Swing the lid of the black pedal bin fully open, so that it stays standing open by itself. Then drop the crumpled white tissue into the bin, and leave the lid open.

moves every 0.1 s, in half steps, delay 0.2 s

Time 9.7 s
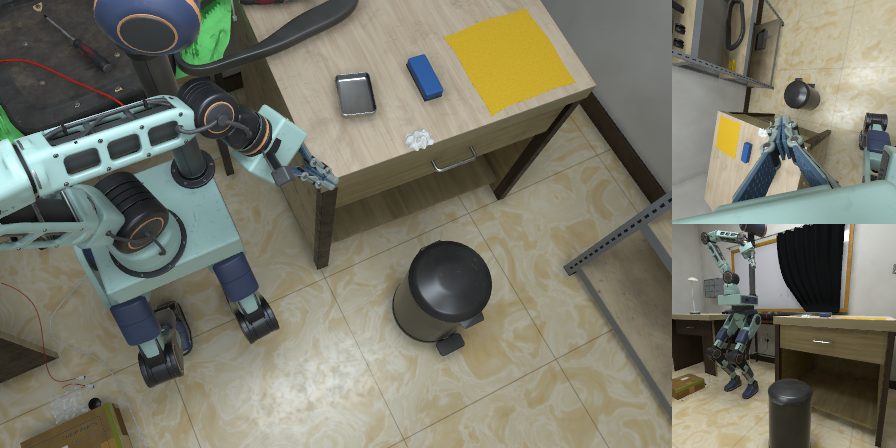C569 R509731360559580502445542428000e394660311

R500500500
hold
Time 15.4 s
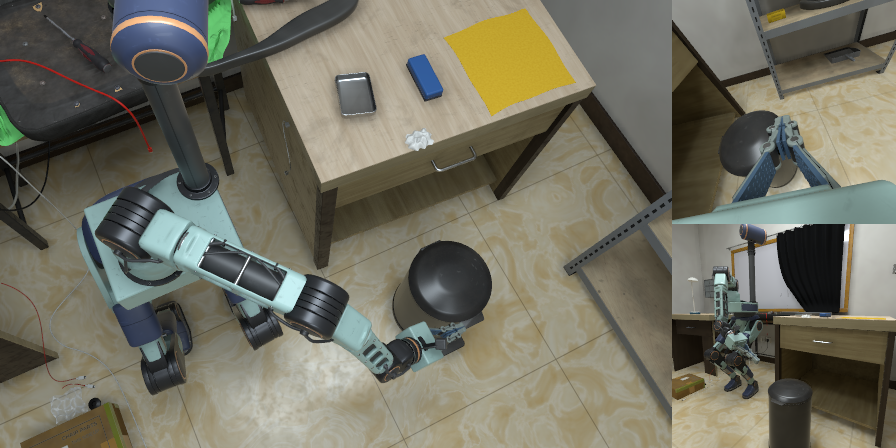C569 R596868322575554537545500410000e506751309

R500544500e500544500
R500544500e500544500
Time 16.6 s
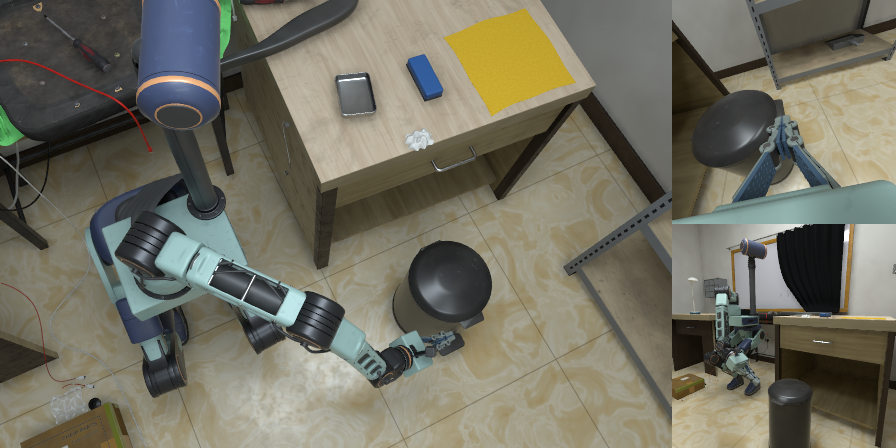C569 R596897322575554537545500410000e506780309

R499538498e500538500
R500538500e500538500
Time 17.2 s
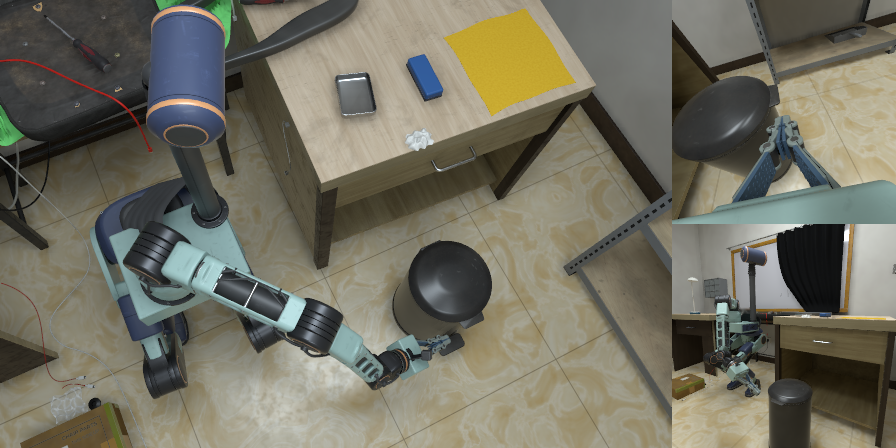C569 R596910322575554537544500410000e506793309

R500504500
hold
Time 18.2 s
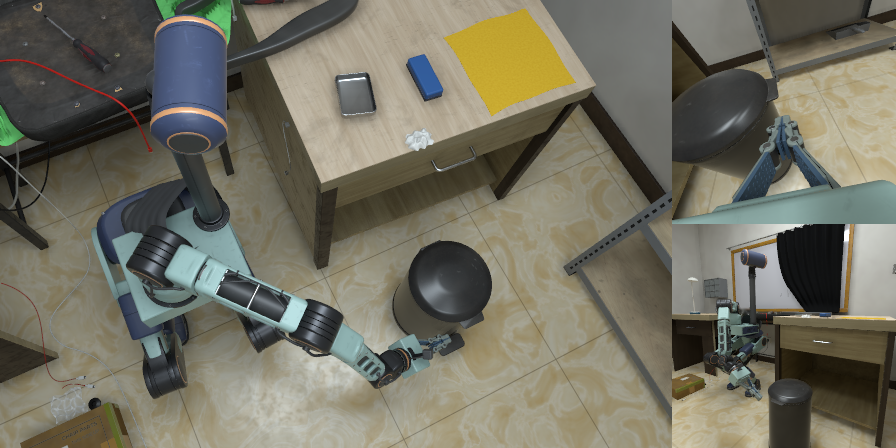C569 R599917325575554538545500411000e507799310

R546522529
R538500525
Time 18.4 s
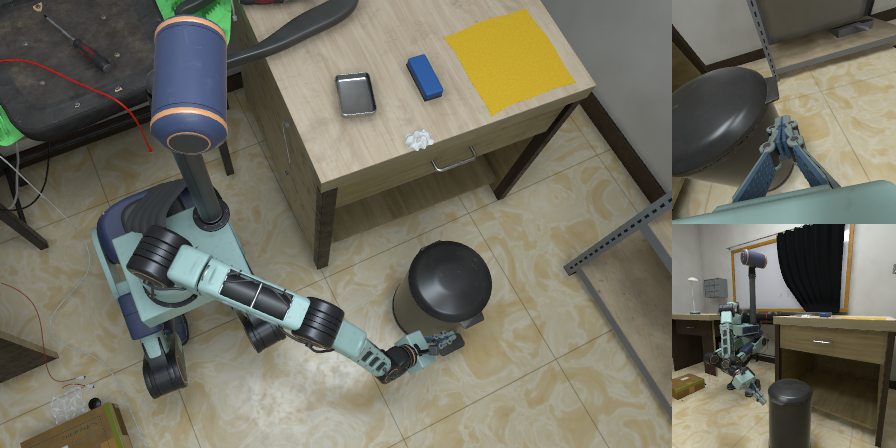C569 R604921328575554538545500411000e508806313

R528480517
R514460510
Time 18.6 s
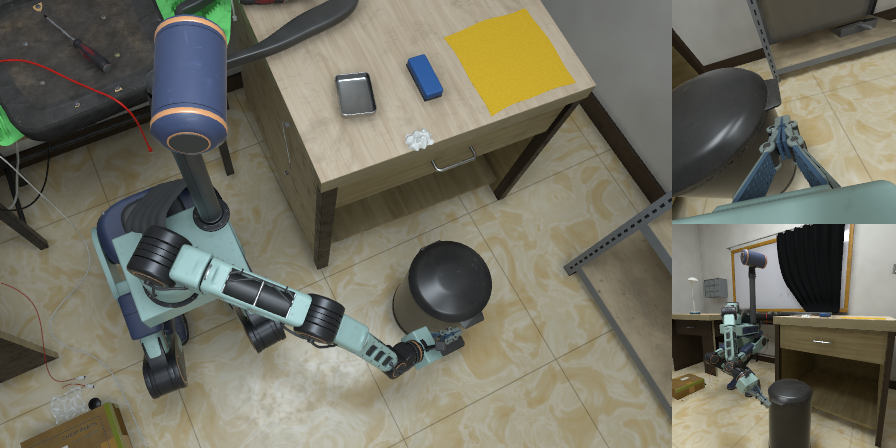C569 R609923331575554538545500411000e509812317

R502448506498500501500
R496426512
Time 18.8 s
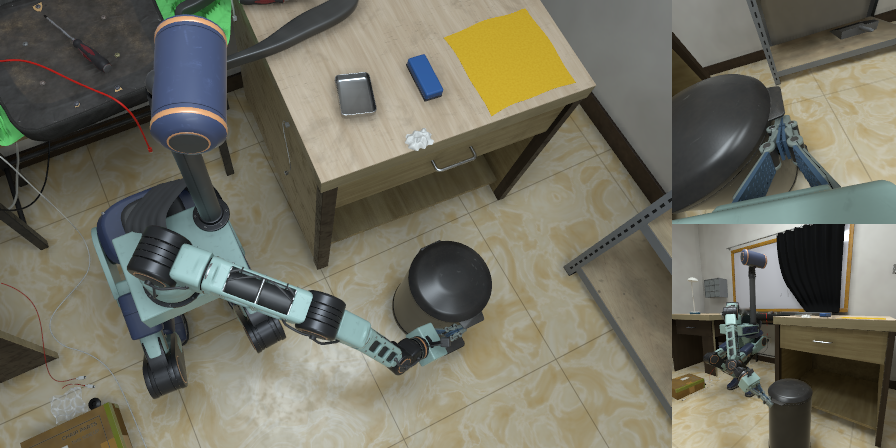C569 R612920333575554537545500411000e509811318

R493412519
R488402529499498503500
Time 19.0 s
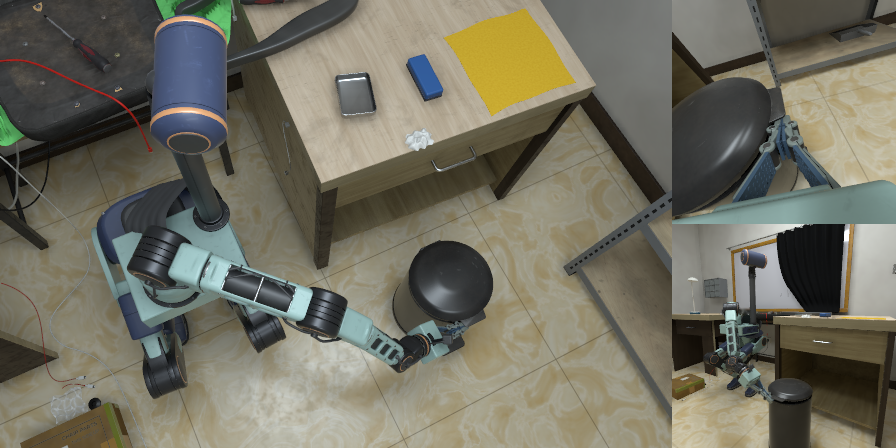C569 R611914334575555537544500410000e510805319

R484402537
R481402547
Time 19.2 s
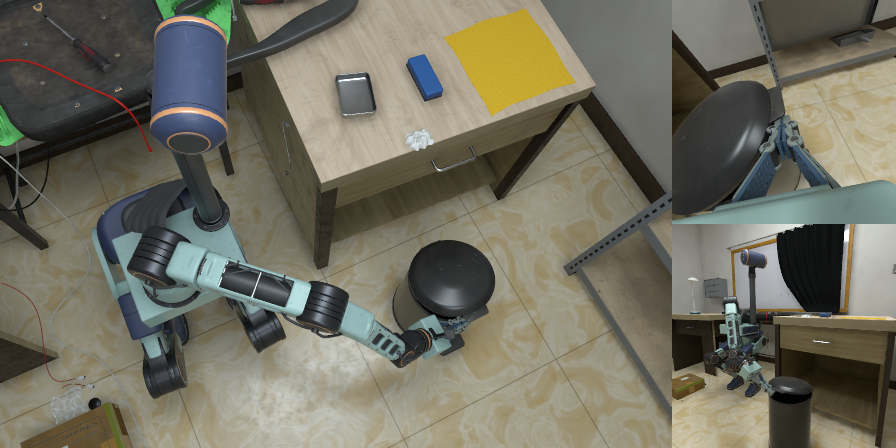C569 R610904335575555537544499410000e510795319

R477410552501500502500e478404522
R474414561499500503500e475408527
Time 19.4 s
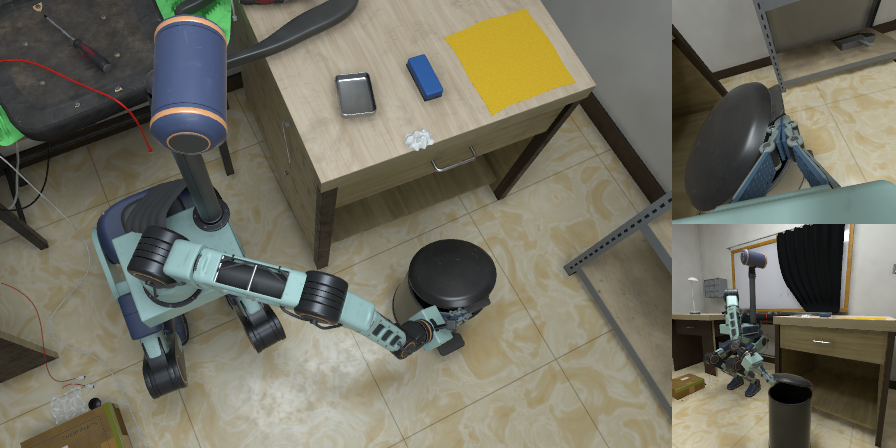C569 R608893339574556537544500410000e509783321

R470420566e473414535
R465428574499498503500e475420556
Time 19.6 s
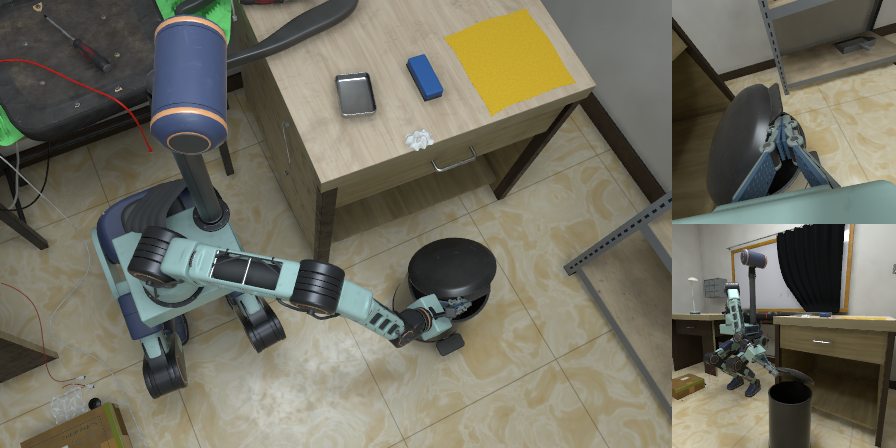C569 R606883345574557536544500410000e507772324

R463436581e473428571
R460446587e471436582
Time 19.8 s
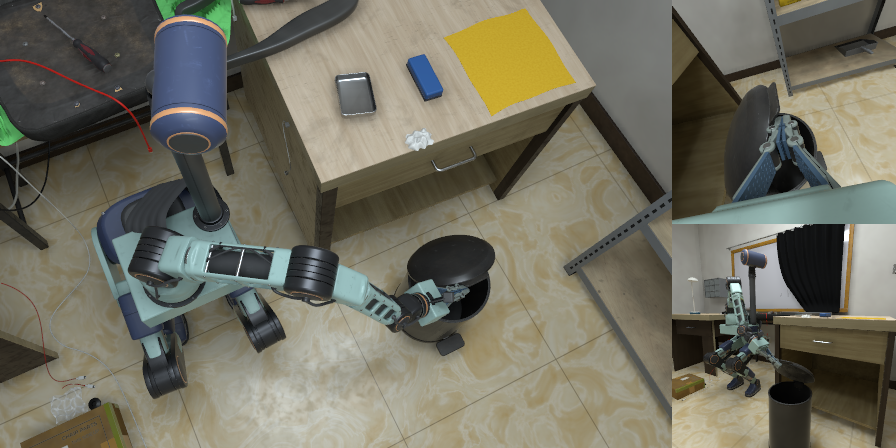C569 R602875352574558536544499410000e504762327

R457454590501498502500e470444588
R454462593499498503500e467452594
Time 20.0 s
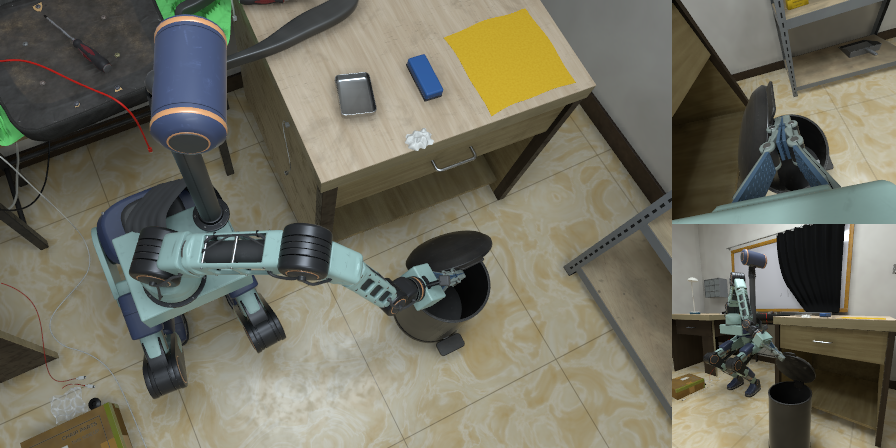C569 R598868360573558536544499410000e501754335

R454470593e464462597
R461482582499500503500e468474584
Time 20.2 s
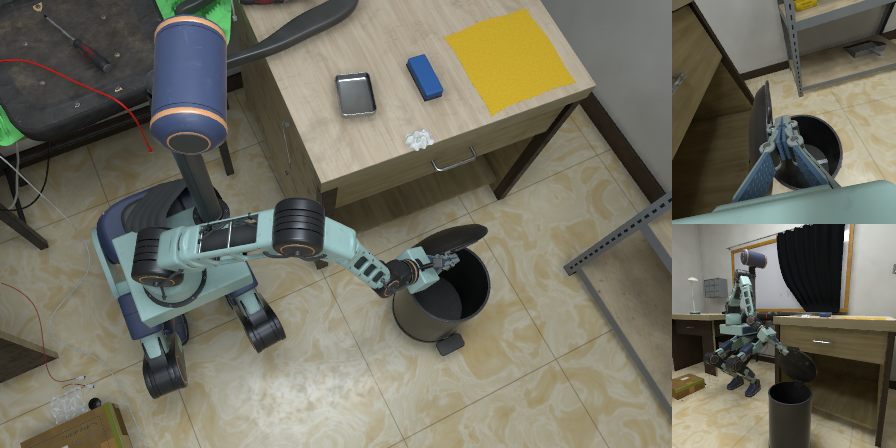C569 R594863370573559536545500410000e497748344

R469490564e475484560
R476496547e481490547
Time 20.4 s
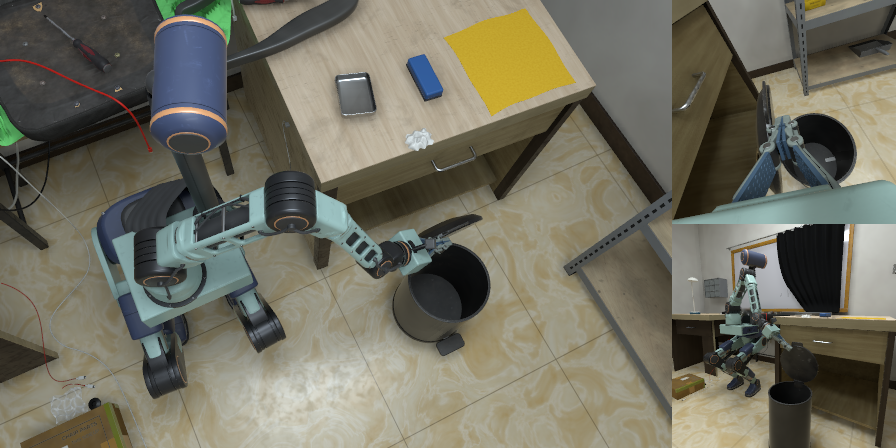C569 R589860379572559536545500411000e493744355

R484500533e486496541
R487500528e490498531
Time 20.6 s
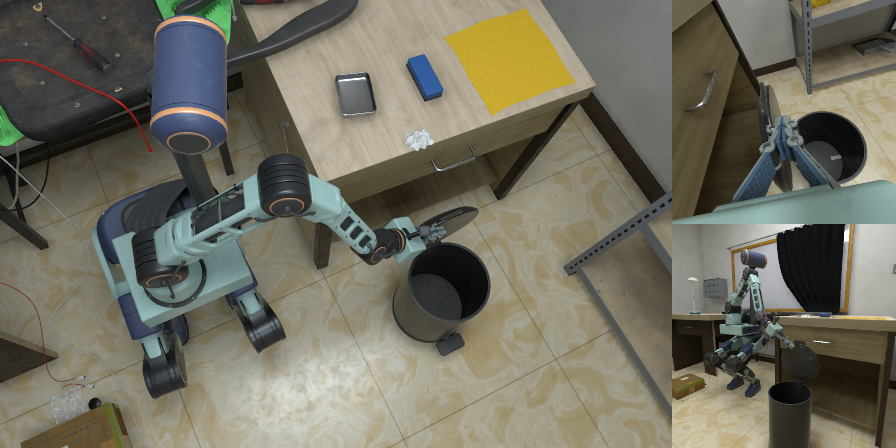C569 R586859386572560536545500410000e491742362

R488500522e492498520
R493500512e494498509
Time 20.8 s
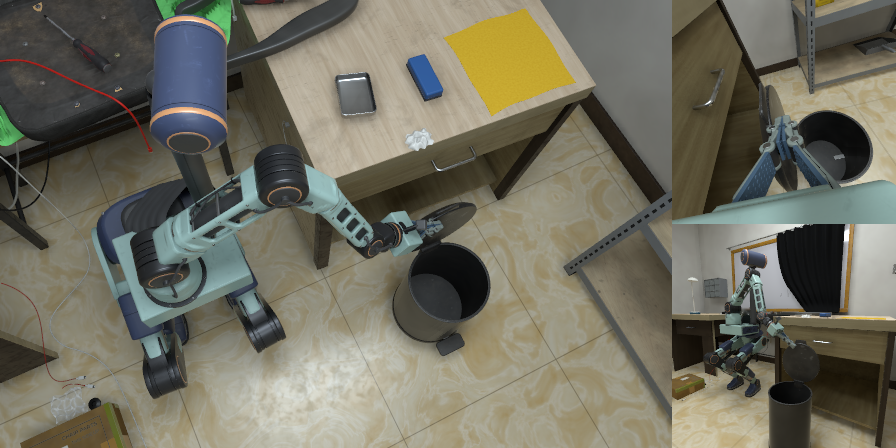C569 R584859389572560536545500410000e489741366

Re498500501
hold
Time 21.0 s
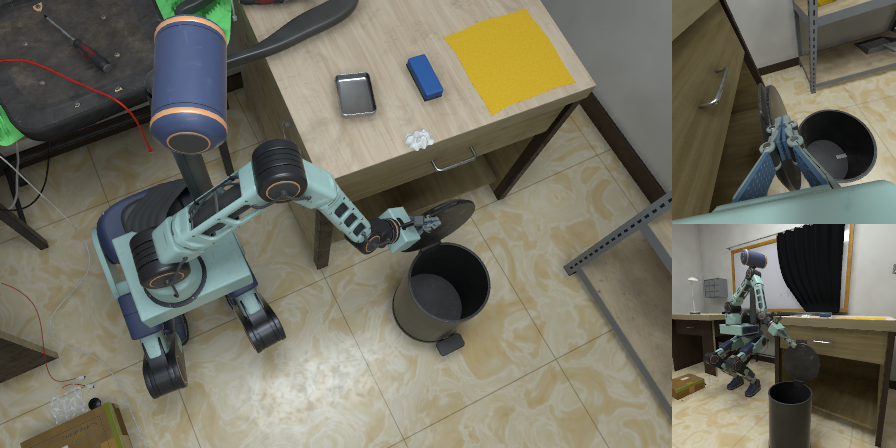C569 R583859391572560535544500410000e488741369

hold
R498488494
R498470482
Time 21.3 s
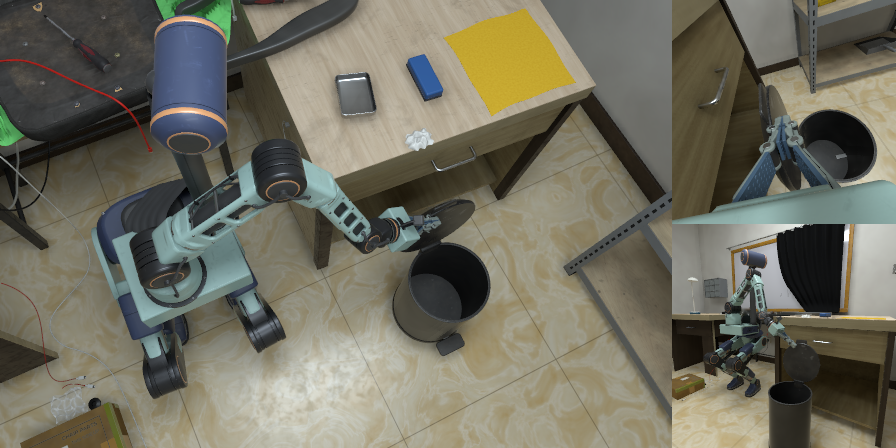C569 R583859391572560535544500410000e488741369

R497442473500496500500
R491422472500494500525
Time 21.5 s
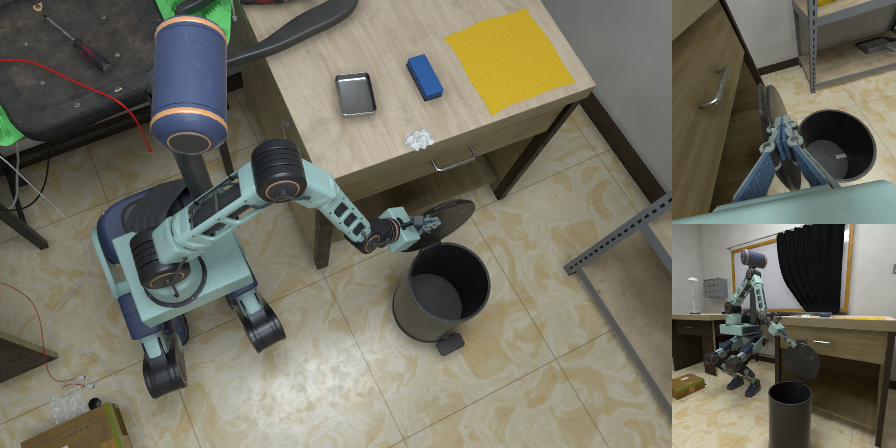C569 R583858391572560536545500410000e487741368

R482402481500492500500
R478396493500488500540
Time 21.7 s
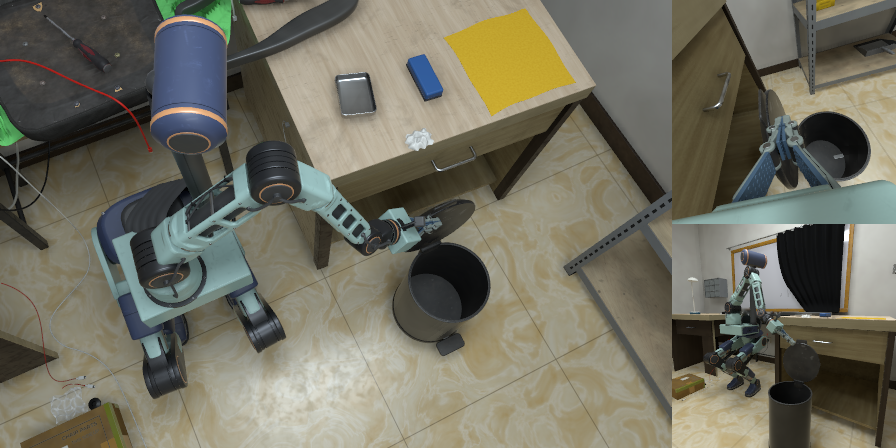C569 R582853388571560536546500411000e485736365

R476396500500486500540
R475394502500486500540
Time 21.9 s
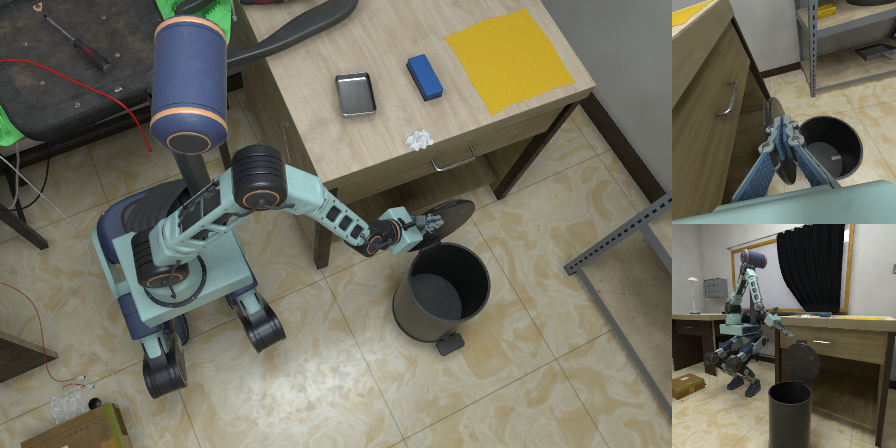C569 R581842386570560538548500412005e478730359

R470396513502484499540e430460458
R467402522502484499540
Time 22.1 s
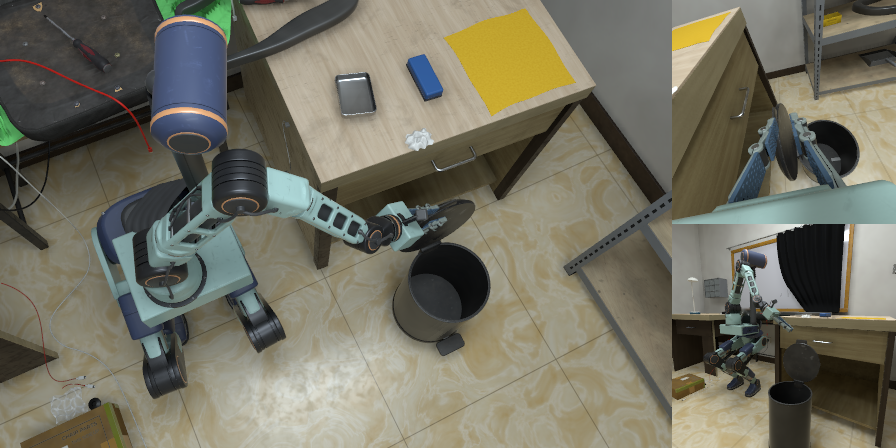C569 R578830385569560542552500415030e471724354

R461412538502482499540
R454424557502482499527e442478493
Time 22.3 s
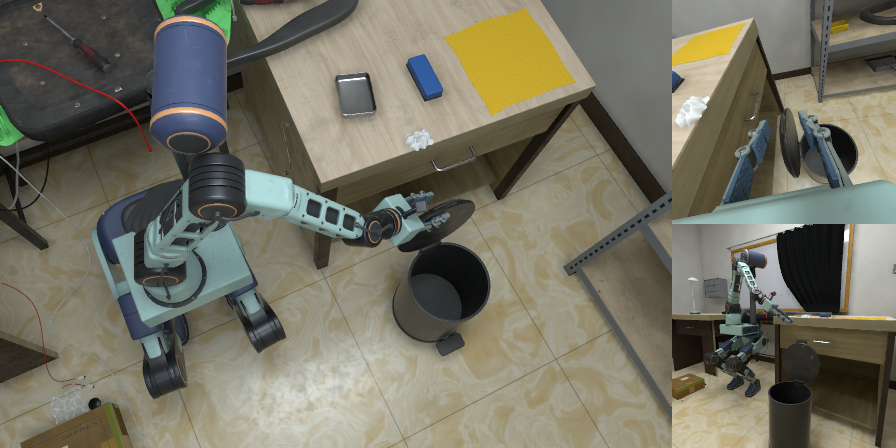C569 R575819387566559546557500418059e463719349

R450440572502482499500e452482494
R448458581500482500500e463488496
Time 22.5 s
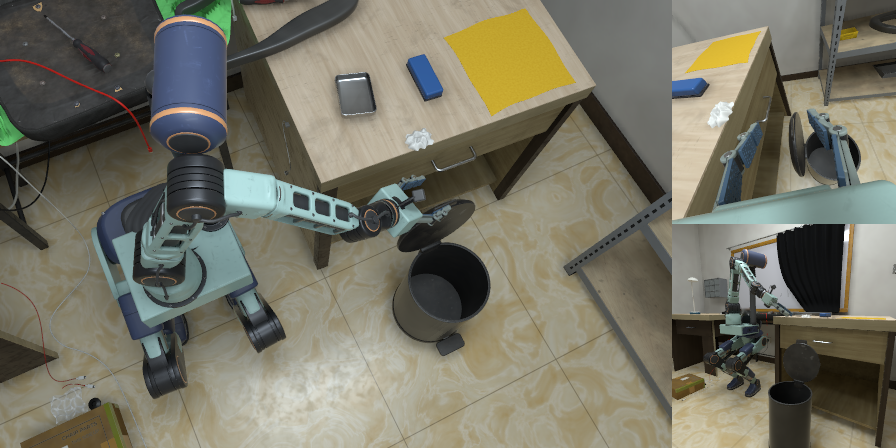C569 R571809390564559550562500422087e455716348

R452476586500484500500e476494497
R455488581502486499500e487498499
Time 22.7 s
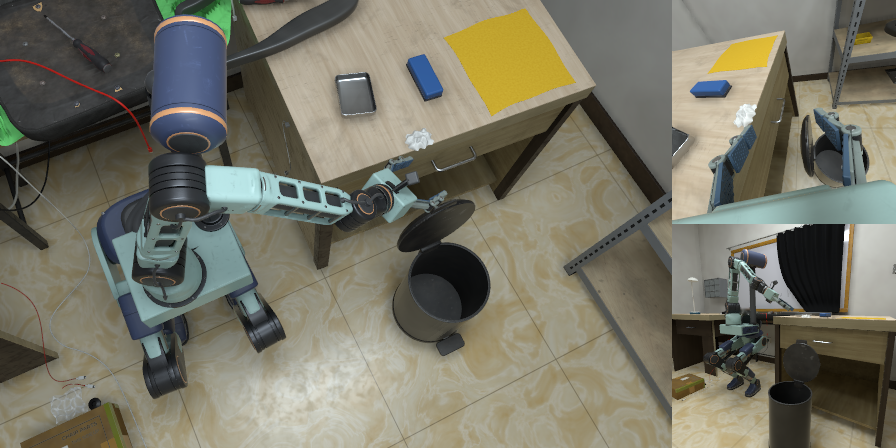C569 R565802398561558554567500426100e449714347

R465498562502490499500e496500498
R479500541502494499500e502500496
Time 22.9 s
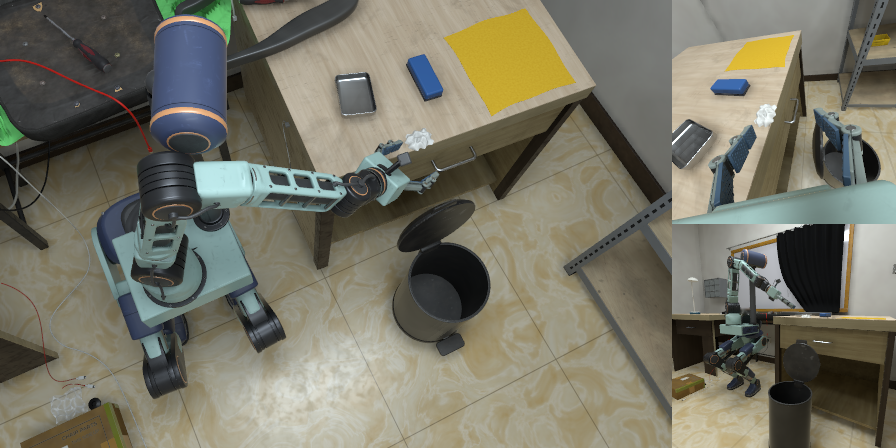C569 R560799407557558558571500430100e447713347

R491500518
R497502507501498502500
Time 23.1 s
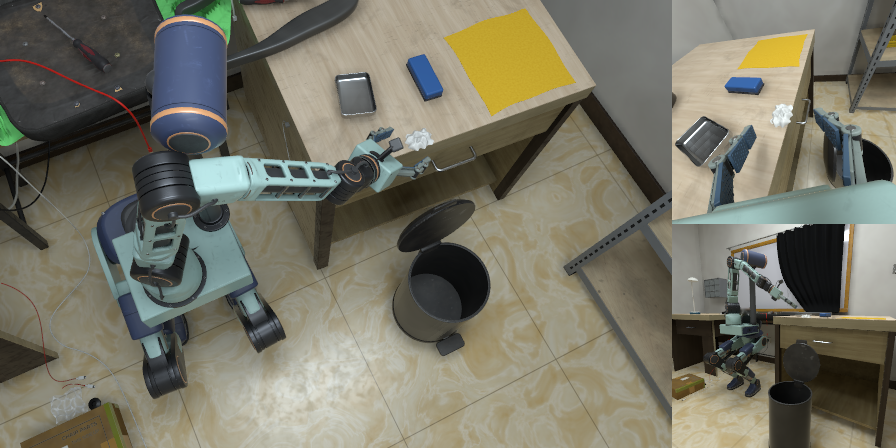C569 R555799415555558560574500433100e446713347

hold
R502500499
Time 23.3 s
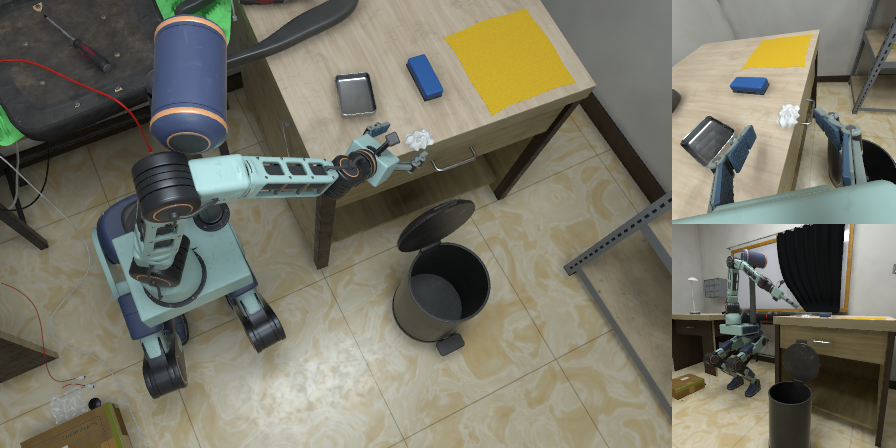C569 R554799417555557561574500433100e446713346

hold
R503500501500500500492
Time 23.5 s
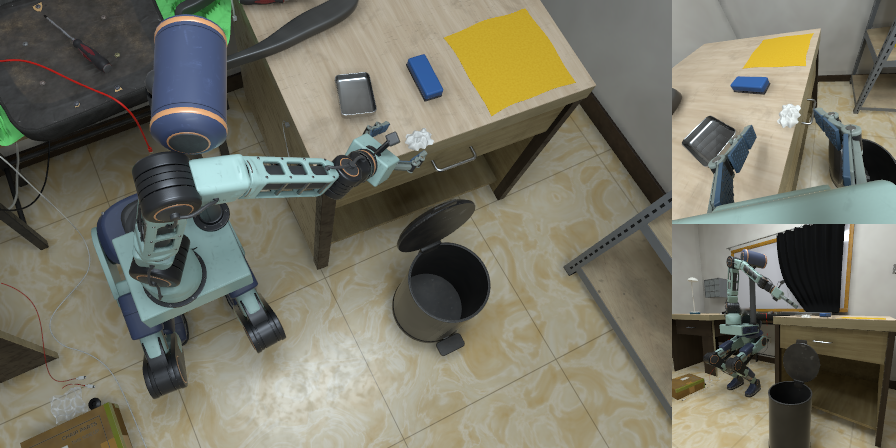C569 R554799417554557561575500434100e446713346

R507506507
R514516514
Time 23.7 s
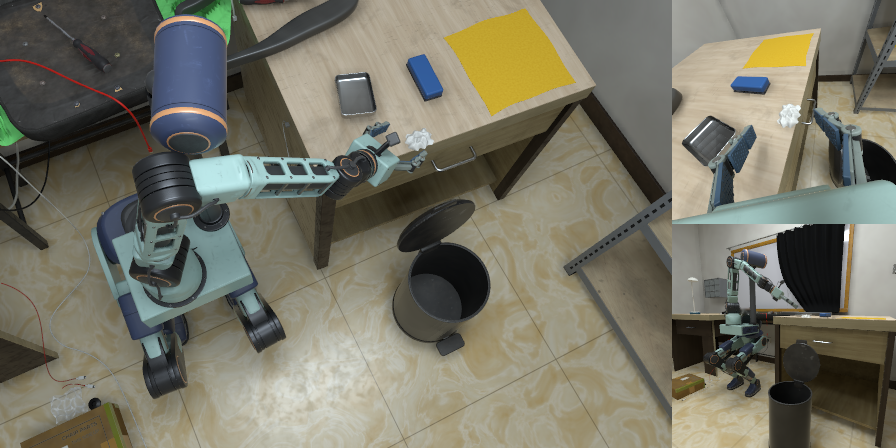C569 R554799417554557561575500434100e446713346

R526528524
R536534529
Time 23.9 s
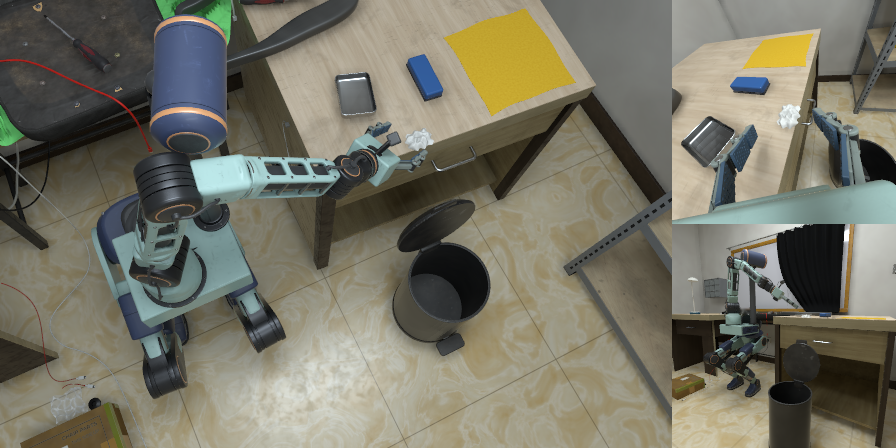C569 R555799418554557561575500434093e447713346

R535534530
R528530527
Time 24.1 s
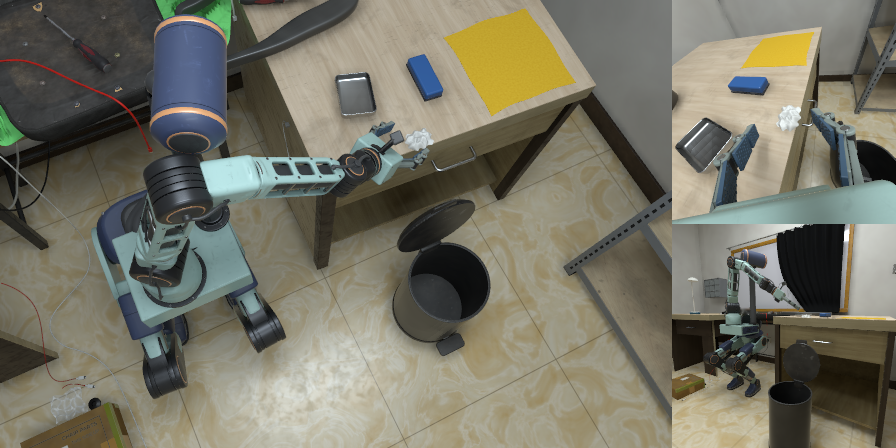C569 R558802420554558561575500434092e452715346

R524526525
R523524523
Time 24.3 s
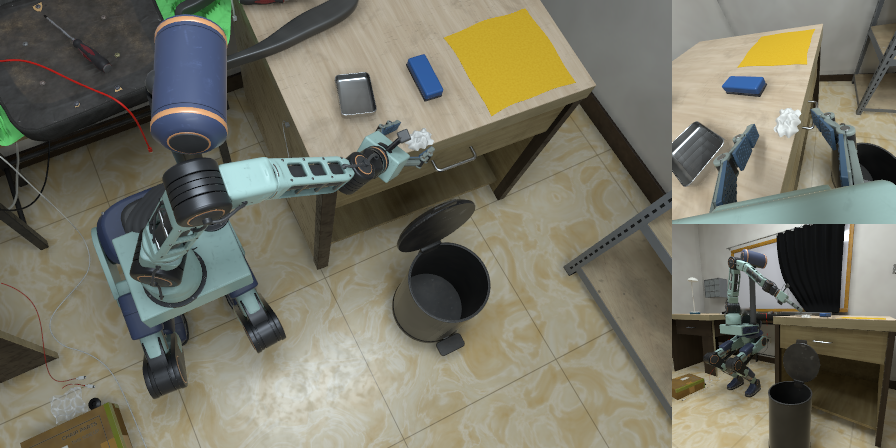C569 R562806424554558561575500434092e459717346

R518520519
R514516514
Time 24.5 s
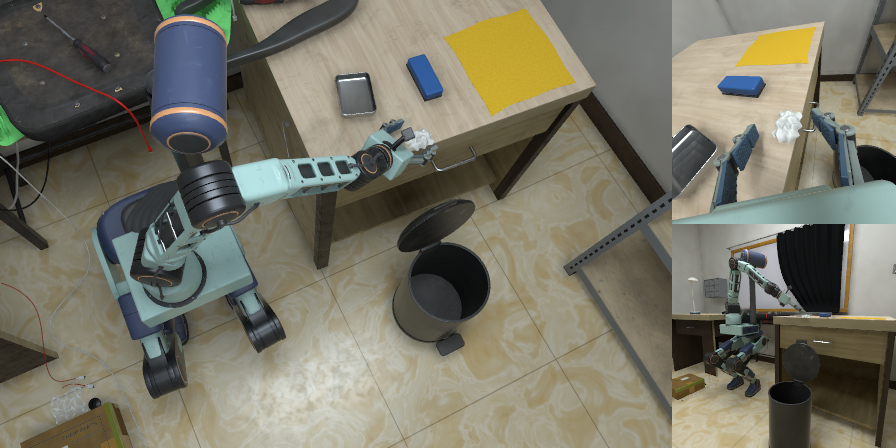C569 R564809426554558561575500434092e464719346

hold
R502502503
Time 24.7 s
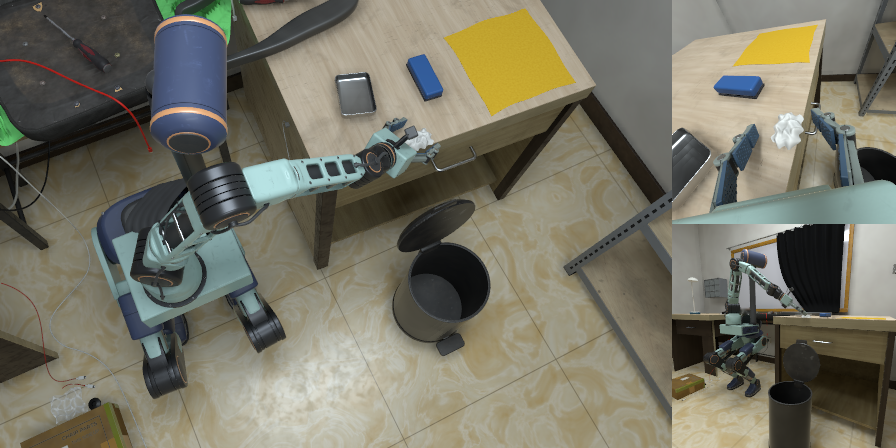C569 R566812429554558561575500434092e467721347

R500498500
R500500500500500500460
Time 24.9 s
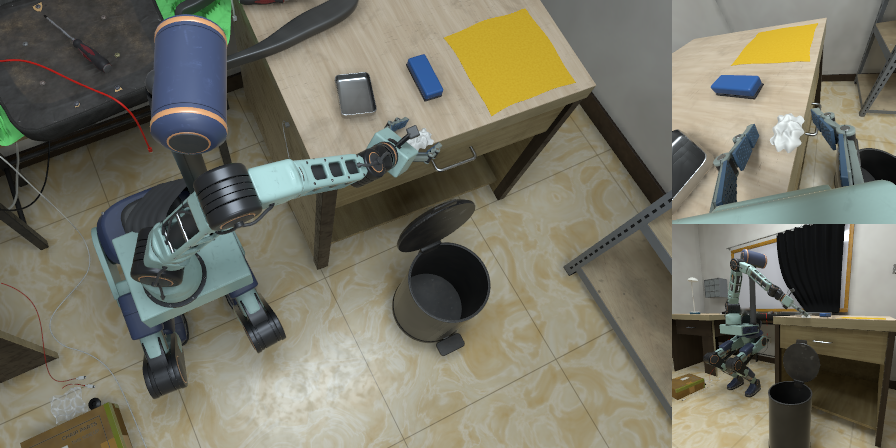C569 R567813430554558561575500434092e469722347

R500500500500500500460
R500500500500500500460
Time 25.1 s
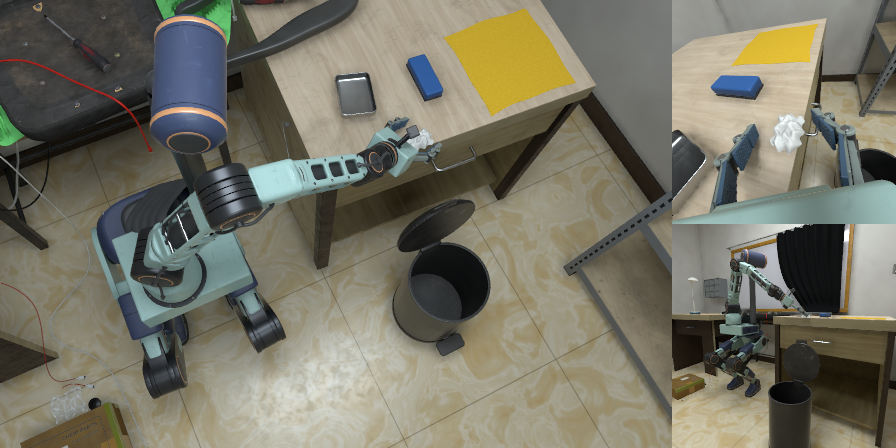C569 R567813430554558561575500434092e469722347

R500500500500500500460
R500500500500500500460
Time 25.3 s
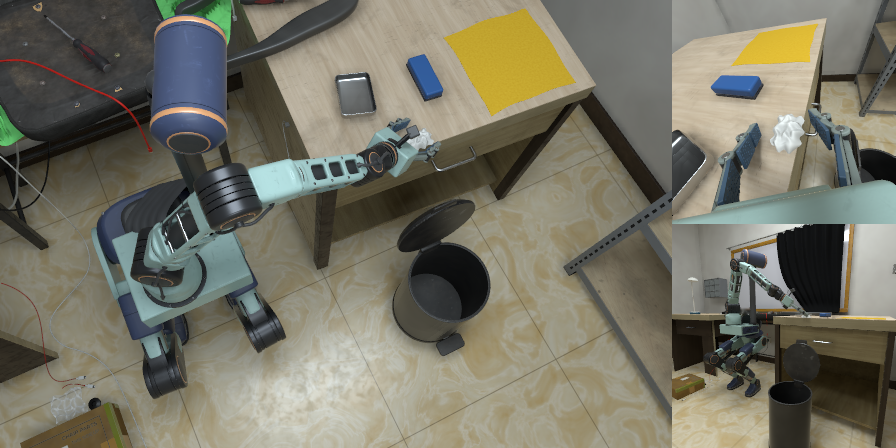C569 R567813430554558561575500434078e469722347

R502500499500500500462
hold
